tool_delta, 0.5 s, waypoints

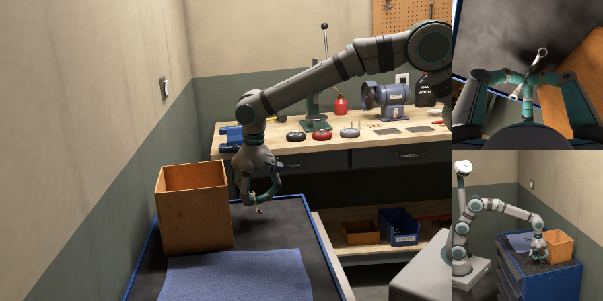R 28 495 1081, -9 100 2, -99 -9 -8, 6, tips 0 -18 161, 8 6 161, -9 6 161. Camera 1504, -3 29 96, 100 10 0

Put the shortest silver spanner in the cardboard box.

R508544375452481496494t500504498i495497496m505497496
